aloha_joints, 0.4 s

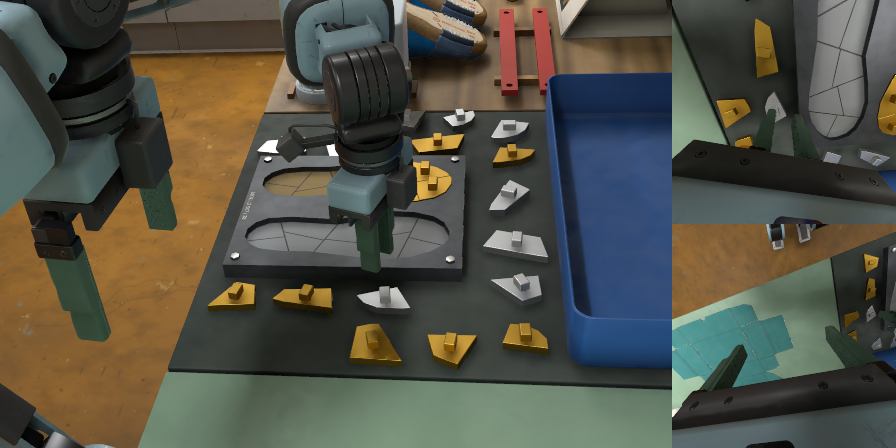R joints 145 36 -81 107 -63 105 -103, 424 -145 299, 0 0 -100, 0 100 0, 110. L joints 129 37 -104 100 95 -80 48, 524 179 64, 0 1 -100, 23 97 1, 23. Torso joints 358. Base. Camera 715 -589 695, -23 77 -60, 97 23 -9
[2.249, 0.649, -1.815, 1.746, 1.656, -1.404, 0.839, 0.21, 2.537, 0.628, -1.416, 1.876, -1.098, 1.838, -1.801, 1.00, 0.358, 0.000, 0.000, 0.000]

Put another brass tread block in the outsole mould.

[2.197, 0.469, -1.800, 1.644, 1.639, -1.379, 0.167, 0.21, 2.531, 0.630, -1.419, 1.880, -1.102, 1.833, -1.801, 1.00, 0.360, 0.000, 0.000, 0.000]
